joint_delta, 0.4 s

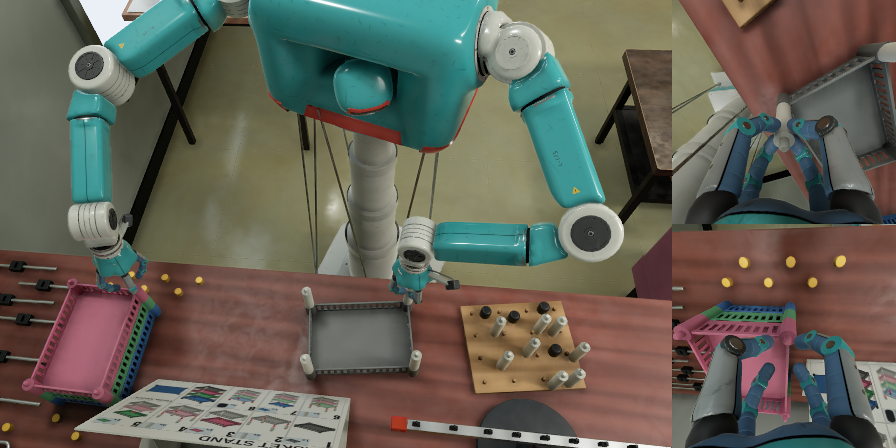R joints 61 50 -76 69 77 -66 -29, 555 -346 176, 11 -4 -99, 45 89 2, 35, tips 0 -24 123, 24 0 123, 0 24 123, -24 0 123. L joints 44 51 -82 117 -129 74 120, 300 215 113, 0 -1 -100, 77 64 0, 14, tips 0 14 121, 14 0 121, 0 -14 121, -14 0 121. Torso joints 604. Base. Camera 788 326 1168, -46 -27 -85, -42 91 -6

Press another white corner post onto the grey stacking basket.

R500500500500500500500499t500500500i500500500m500500500r500500500 L499499500498499498499508t500504500i503500501m500496501r496500501
